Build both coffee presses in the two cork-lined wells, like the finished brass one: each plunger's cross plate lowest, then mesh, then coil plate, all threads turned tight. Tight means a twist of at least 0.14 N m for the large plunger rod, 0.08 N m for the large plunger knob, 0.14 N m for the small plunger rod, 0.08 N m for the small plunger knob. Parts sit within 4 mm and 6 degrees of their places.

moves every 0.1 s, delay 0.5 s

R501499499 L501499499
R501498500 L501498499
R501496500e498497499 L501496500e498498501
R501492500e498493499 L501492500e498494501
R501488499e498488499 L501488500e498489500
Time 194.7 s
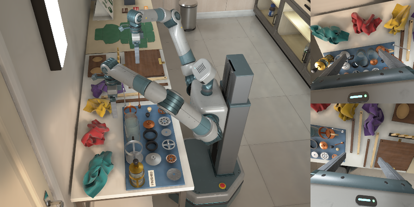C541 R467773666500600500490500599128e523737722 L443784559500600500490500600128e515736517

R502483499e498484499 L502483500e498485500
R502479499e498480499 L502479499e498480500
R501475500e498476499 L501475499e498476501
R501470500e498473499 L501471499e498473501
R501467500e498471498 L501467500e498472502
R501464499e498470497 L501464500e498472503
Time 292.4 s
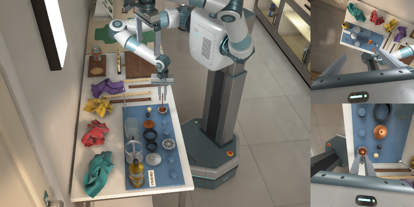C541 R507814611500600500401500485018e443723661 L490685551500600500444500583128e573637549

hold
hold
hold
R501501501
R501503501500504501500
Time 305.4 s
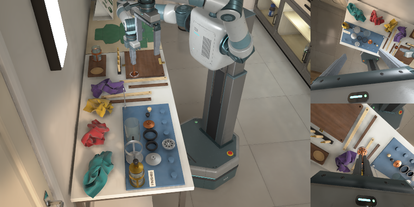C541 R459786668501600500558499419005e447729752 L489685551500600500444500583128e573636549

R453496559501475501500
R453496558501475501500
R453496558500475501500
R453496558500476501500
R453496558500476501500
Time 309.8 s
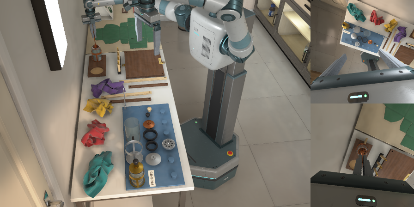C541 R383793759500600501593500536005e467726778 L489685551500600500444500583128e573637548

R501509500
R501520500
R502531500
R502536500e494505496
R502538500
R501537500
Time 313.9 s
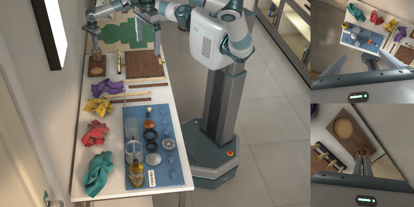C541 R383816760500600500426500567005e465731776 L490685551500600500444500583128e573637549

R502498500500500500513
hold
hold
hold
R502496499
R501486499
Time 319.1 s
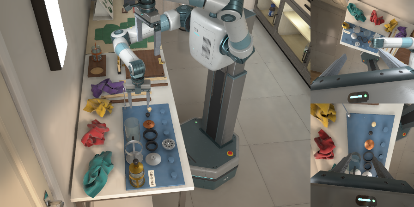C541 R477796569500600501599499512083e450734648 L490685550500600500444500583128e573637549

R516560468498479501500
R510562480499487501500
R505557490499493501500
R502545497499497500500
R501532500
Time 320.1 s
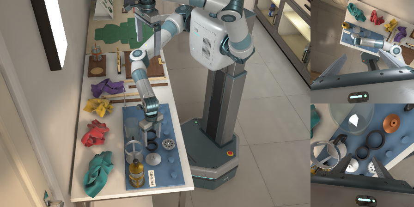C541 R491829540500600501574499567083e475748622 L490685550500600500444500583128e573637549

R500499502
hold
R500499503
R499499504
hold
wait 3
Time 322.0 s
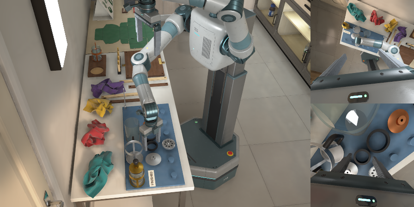C541 R491838540500600500574500567083e477754623 L490685550500600500444500583128e573637549

R501497501
R501487501
R500474502
R499455504
R497441508
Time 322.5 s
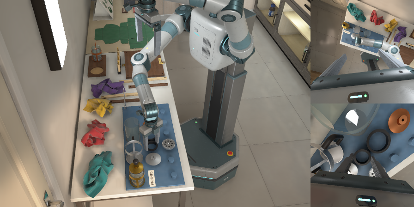C541 R491839540500600500574500567069e476754623 L490685550500600500444500583128e573637549

R495431512
R492429518
R488431527501500500500
R484436535
R479445545
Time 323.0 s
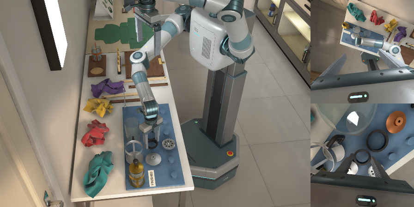C541 R491830541500600499574500567069e473748624 L490685550500600500444500583128e573637549

R475454553
R472467560e461489553
R469477565
R468488568
R468494569
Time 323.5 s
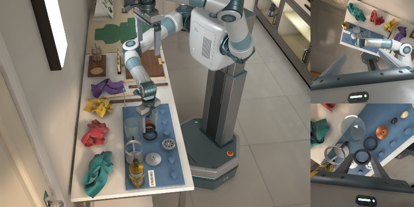C541 R487804549500600499574501567069e461734633 L490685550500600500444500583128e573637549

R468498570
R468499570
R468499570
R468499569
R468499569
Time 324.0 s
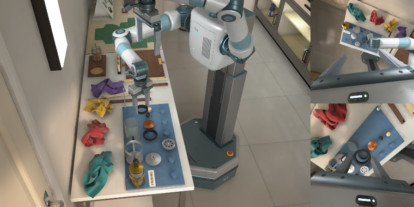C541 R475793572500600499574501567069e446730655 L490685550500600500444500583128e573636549

R468499568
R468499568
R468499568
R468499568
R468499568
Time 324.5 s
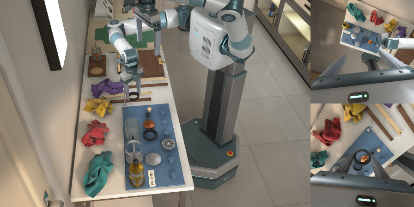C541 R463792597500600499574501567069e438731678 L490685551500600500444500583128e573636549

R468499568
R468499568e513495570
R468499568e516493568
R468499568
R469499568
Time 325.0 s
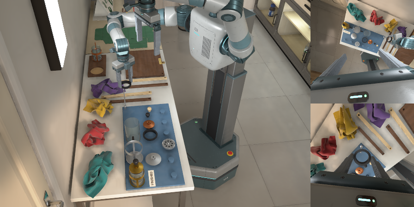C541 R449792626500600499574500567069e436731713 L489685551500600500444500583128e573636549

R469498567
R468498567
R468498567
R468498567
R469498567
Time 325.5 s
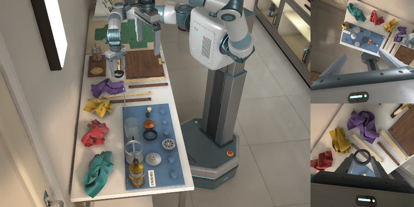C541 R437792650500600499574500567069e440729735 L489685551500600500444500583128e573636548

R469499568
R469499568
R468498568
R468498567
R468498567
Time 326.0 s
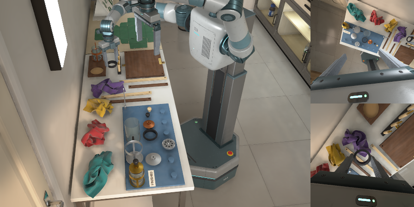C541 R422792679500600499574500567069e453727761 L489685551500600500444500583128e573637549

R469499567
R469499568
R469499568
R468499568
R468500567
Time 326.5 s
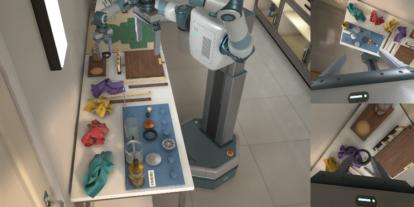C541 R411792703501600499574500567069e461725772 L489685551500600500444500583128e573637548

R469502567
R470503565
R473506559
R477508550e492501493
R484510535e492501493
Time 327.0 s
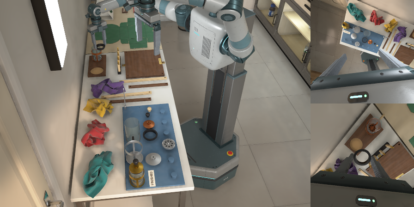C541 R396792733501600499574500567069e468724779 L489685551500600500444500583128e573637548

R490510521
R496507510
hold
hold
hold
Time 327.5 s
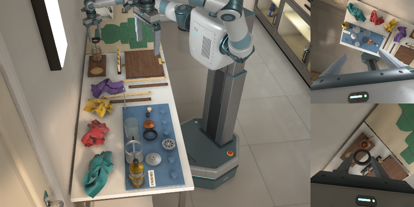C541 R385795756501600499574500567069e467724778 L489685551500600500444500583128e573636548

hold
hold
hold
R502499498
R503498497
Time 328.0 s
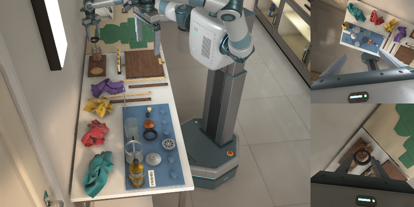C541 R383797760500600500574500567069e466725778 L489685551500600500444500583128e573637548

hold
R502498498
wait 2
R501508500
R501518500
R502527500
R502530500
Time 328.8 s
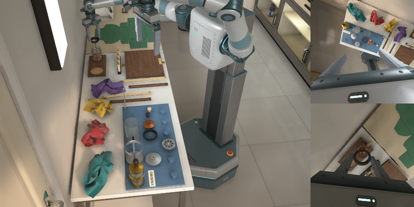C541 R383797760500600500574500567069e467725778 L489685551500600500444500583128e573637548

R502527499
R501521499
R501516499
R501512500
R502511500
R502510500
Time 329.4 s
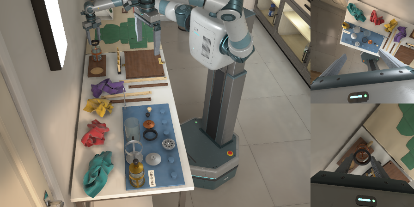C541 R383806760500600500574500567069e466727777 L489685551500600500444500583128e573637548

hold
hold
hold
R501500500500500500512
hold
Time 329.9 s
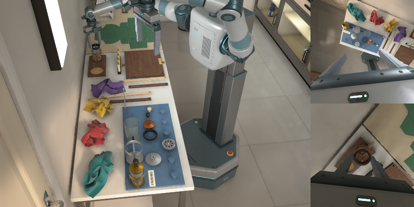C541 R383813759500600500574500567069e465728776 L489685551500600500444500583128e573637548

hold
hold
R502496500
R502485500
R501472499
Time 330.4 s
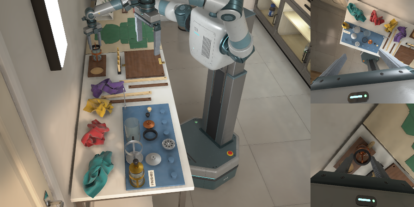C541 R383814759500600500574500567081e465728776 L489685551500600500444500583128e573637548

R501455499
R503443497500500500463
R509442487500501500500
R517448474500502500500
R527461458500503500500
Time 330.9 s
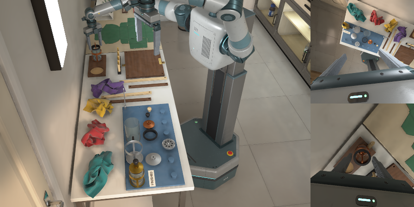C541 R383814760500600500574500567081e465728776 L489685551500600500444500583128e573637548

R533472446500504500500
R538483437500504500500
R540490434500504500500
R541495433500504499500
R541498432499505499500
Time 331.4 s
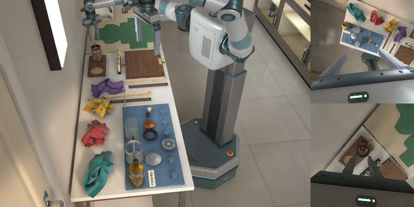C541 R385795756500600500575500566044e467724779 L489685551500600500444500583128e573637548

R541501431499505499500e488500489 Le497501502
R542502432499505499500
R542503432499505499500
R542503432499505499500
R541504432499505499500
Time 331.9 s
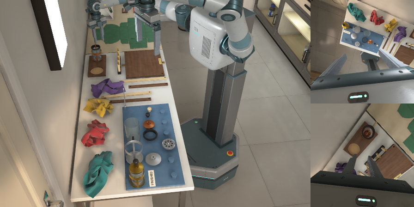C541 R398787734499600501578500562044e469723781 L489685551500600500444500583128e573637548

R541504432499504500500
R541503432499504500500
R541503432499504500500
R541502433499505499500e468504453
R541503433500505499500
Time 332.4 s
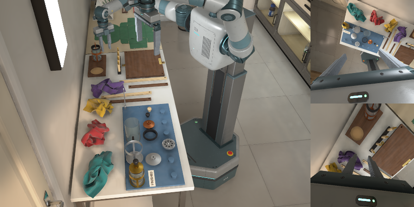C541 R414788707499600501582500557044e464724776 L489685551500600500444500583128e573637549

R541503433500505499500
R541503433500505500500
R541503433499505500500
R541503433499505500500
R541503433499504500500
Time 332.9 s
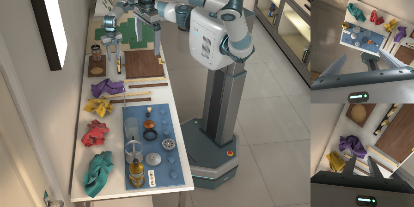C541 R431790678500600500586500551044e451726758 L489685551500600500444500583128e573637549

R541503433500504500500e480506425
R541503433500504500500e484506424
R541503433500505500500e489505420
R541503433499505500500e494506420
R541503433499505500500
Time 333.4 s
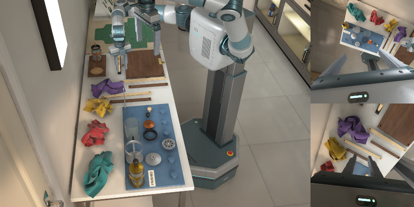C541 R446792651500600500589500545044e440730733 L489685551500600500444500583128e573637549

R540505434499505500500
R540508434499505500500
R540514435499504500500
R539520437499504500500
R536530441499504500500
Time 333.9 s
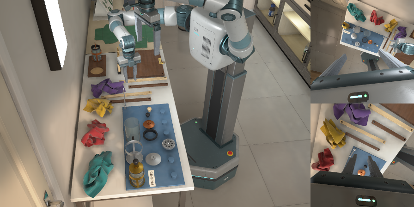C541 R462793625500600501592500539044e435731702 L489685551500600500444500583128e573636549

R533539446499504500500
R527551456499503500500
R521559467499502500500
R513561480
R507556490
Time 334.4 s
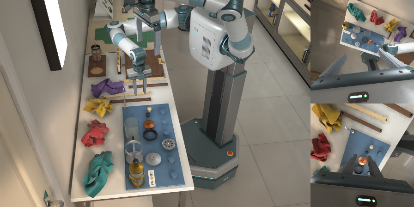C541 R477798599500600500594500533044e440737672 L490685551500600500444500583128e573636549

R502544497
R500532500
R500518501
hold
hold
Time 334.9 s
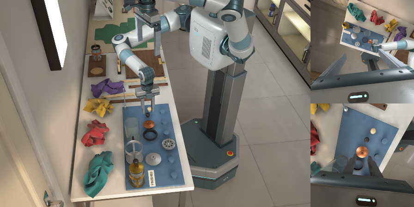C541 R486817584500600501595500530044e447747659 L490685550500600500444500583128e573636549

hold
R501500501
hold
hold
hold
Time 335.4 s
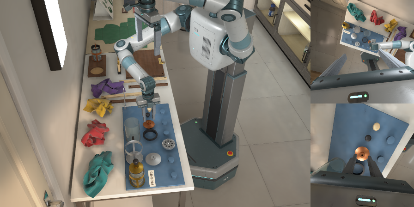C541 R486830583500600500595500530044e449755659 L490685550500600500444500583128e573636549

R500500502
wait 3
R500499501
hold
hold
R500507501
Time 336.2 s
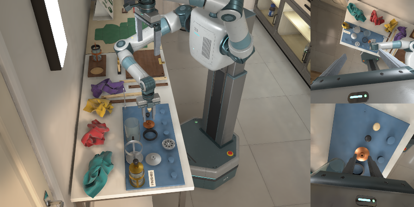C541 R486830583500600500595500530044e449755659 L490685550500600500444500583128e573636549

R500514501
R500519501
R500518501
R501512501
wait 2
R500499501500501500468
R500499501
